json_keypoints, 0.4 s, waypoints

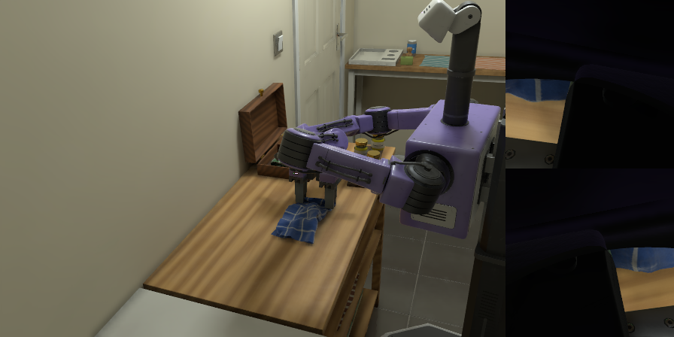R 490 23 814, 0 9 -100, -10 99 9, 9. L 389 13 813, -1 8 -100, 10 -99 -8, 9. Base. Camera -166 1277 1642, 50 -74 -45, -85 -53 -7
{"right": {"points": [490.4, 12.4, 933.9, 491.5, 8.6, 813.1, 488.7, 37.1, 815.6]}, "left": {"points": [389.9, 3.0, 932.8, 390.4, -1.8, 812.0, 387.6, 26.8, 814.3]}, "base": [0.0, 0.0, 0.000]}

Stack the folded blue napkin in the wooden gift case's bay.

{"right": {"points": [491.7, 18.3, 946.9, 491.3, 15.1, 826.3, 488.9, 39.6, 828.2]}, "left": {"points": [390.0, 10.2, 947.1, 390.4, 6.6, 826.5, 388.0, 31.1, 828.3]}}
